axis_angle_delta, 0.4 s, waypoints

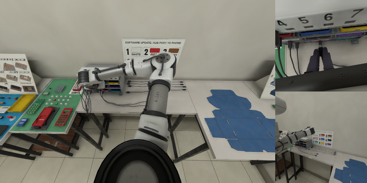R 724 260 104, 50 6 -86, 11 -99 0, 11. Base. Head 0 49. Camera 248 0 618, 66 0 -75, 0 -100 0

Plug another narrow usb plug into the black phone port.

position: 1.1 0.8 -2.5; rotation: -0.01 0.00 -1.00 6.9; gripper: 0.0
base: 0.0 0.0 0.0
head: -0.1 0.0
